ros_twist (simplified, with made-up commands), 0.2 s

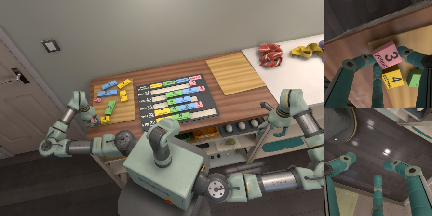R 428 -355 166, 0 0 -100, 56 -83 0, 48, tips 0 -54 147, 18 11 147, -19 10 147. L 133 586 33, 0 0 -100, 64 77 0, 31, tips 0 48 146, 10 -6 147, -9 -6 147. Base. Camera -220 -212 1041, 50 36 -79, 48 -87 -10

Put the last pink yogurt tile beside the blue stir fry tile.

right_twist: {linear: {x: 0.000, y: 0.000, z: 0.000}, angular: {x: 0.00, y: 0.00, z: 0.00}}
right_gripper: {position: 0.048}
right_thumb: {thumb_x: 0.000, thumb_y: 0.000, thumb_z: 0.000}
right_index: {index_x: 0.000, index_y: 0.000, index_z: 0.000}
right_middle: {middle_x: 0.000, middle_y: 0.000, middle_z: 0.000}
left_twist: {linear: {x: 0.011, y: -0.009, z: 0.065}, angular: {x: 0.00, y: 0.00, z: -0.02}}
left_gripper: {position: 0.016}
left_thumb: {thumb_x: 0.000, thumb_y: 0.000, thumb_z: 0.000}
left_index: {index_x: 0.000, index_y: 0.000, index_z: 0.000}
left_middle: {middle_x: 0.000, middle_y: 0.000, middle_z: 0.000}
cmd_vel: {linear: {x: 0.000, y: 0.000}, angular: {z: 0.00}}
